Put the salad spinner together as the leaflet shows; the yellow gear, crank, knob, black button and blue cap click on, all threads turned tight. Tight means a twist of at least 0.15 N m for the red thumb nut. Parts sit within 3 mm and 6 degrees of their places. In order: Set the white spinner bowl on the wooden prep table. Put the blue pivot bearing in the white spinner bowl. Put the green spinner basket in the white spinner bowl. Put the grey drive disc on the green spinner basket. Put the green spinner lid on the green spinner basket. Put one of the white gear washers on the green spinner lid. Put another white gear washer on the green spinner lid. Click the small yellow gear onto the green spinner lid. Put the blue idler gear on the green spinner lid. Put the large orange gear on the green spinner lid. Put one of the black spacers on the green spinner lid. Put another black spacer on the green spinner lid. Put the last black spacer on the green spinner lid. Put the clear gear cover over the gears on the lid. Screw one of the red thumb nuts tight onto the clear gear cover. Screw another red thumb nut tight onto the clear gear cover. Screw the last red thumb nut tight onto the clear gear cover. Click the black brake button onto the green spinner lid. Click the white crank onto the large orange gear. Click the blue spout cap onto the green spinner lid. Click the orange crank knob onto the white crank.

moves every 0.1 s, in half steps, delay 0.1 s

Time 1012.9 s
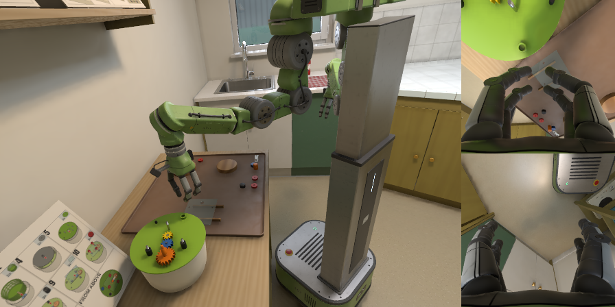C529 R634635598500600500422500437126t518426647i518574647m482574647r482426647e622600526 L451614411500600499430501572021t518518646i518482646m482482646r482518646e514568451

B513484488
hold
hold
hold
hold
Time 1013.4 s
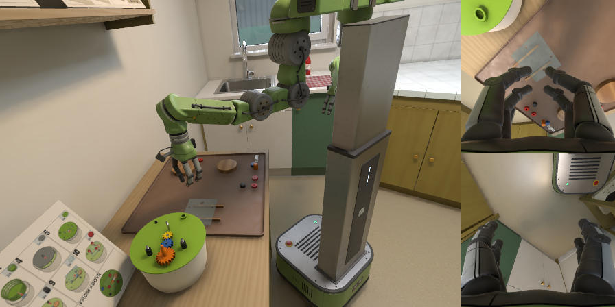C529 R640635604500600500419500441126t518426647i518574647m482574647r482426647e626600534 L450614425500600500433500575021t518518646i518482646m482482646r482518646e514568463

L503496510
hold
hold
hold
hold
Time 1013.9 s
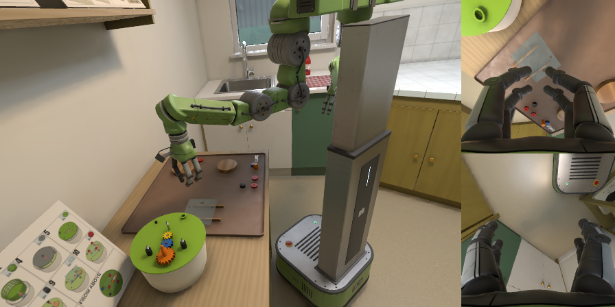C529 R640635605500600500419500441126t518426647i518574647m482574647r482426647e626600534 L450614426500600500433500575021t518518646i518482646m482482646r482518646e514568464

hold
R502510501e500510500 L500510500e500510500
R503528502e500526500 L503524502e500526500
R502544501e500542500 L503540502e500542500
R502550501e500548500 L503546502e500548500
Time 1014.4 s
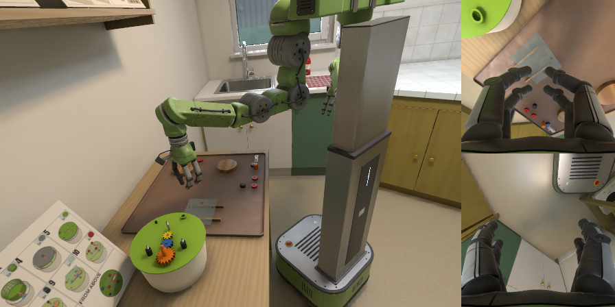C529 R640637604500600500420500441126t518426647i518574647m482574647r482426647e626602534 L450617425500600500433500575021t518518646i518482646m482482646r482518646e514570464

R502548501e500548500 L502546501e500548500
R501536498e500538500 L500536500e500540500
R501520498 L501520498
L503504500
hold
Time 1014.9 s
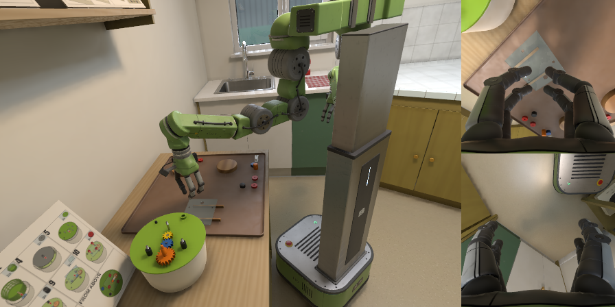C529 R640647604500600500420500441126t518426647i518574647m482574647r482426647e626612534 L450627425500600500433500575021t518518646i518482646m482482646r482518646e514581464

hold
hold
L497492515t500502500i500499500m500498500r500502500
L489486532500502500500i500498500m500497500r500503500
L483486552500510500500
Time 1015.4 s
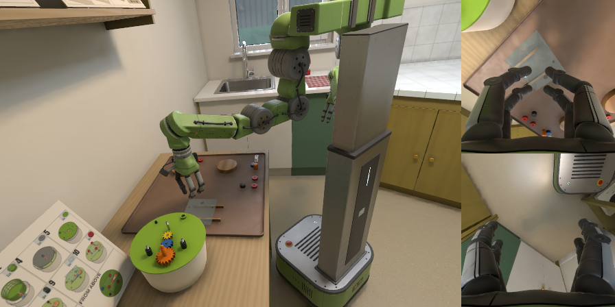C529 R640647604500600500419500441126t518426647i518574647m482574647r482426647e626612534 L449626426500600500433500575021t518519646i518481646m482482646r482518646e514580464

L474490570500518500500
L467496590500526500500
L464500602502532501500
L462502608502534501500
L461504610502534501500
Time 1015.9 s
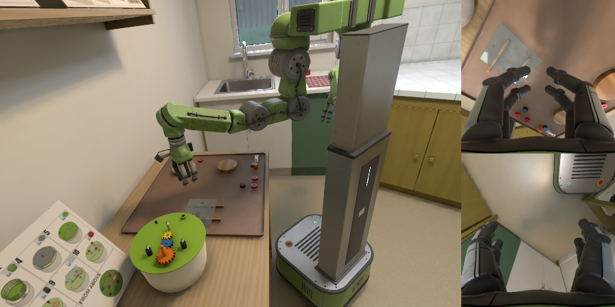C529 R640647604500600500419500441126t518426647i518574647m482574647r482426647e626612534 L442625445500600500448500585024t518520646i518480646m482479646r482520646e512580471

L461508610500536500500
L462510608502534501500
L462510608502534501500
L462512608502534501500
L460514607502534501500
